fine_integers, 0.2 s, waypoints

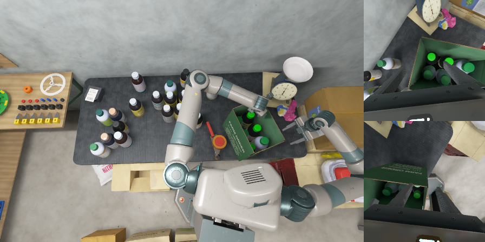R 460 -349 1139, -9 14 -99, -83 -55 0, 80. L 596 -109 1136, 34 -10 -93, -54 -84 -10, 128. Base. Camera 34 193 2279, 31 9 -95, 23 -97 -2
45981,-34888,113914,-26913,14457,2257,7985,59627,-10929,113559,29552,-8995,5695,12800,0,0,0

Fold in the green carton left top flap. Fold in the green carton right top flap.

42592,-30083,111907,-26829,14489,2397,7985,58511,-8232,113511,27995,-12664,3510,12800,9,3,1
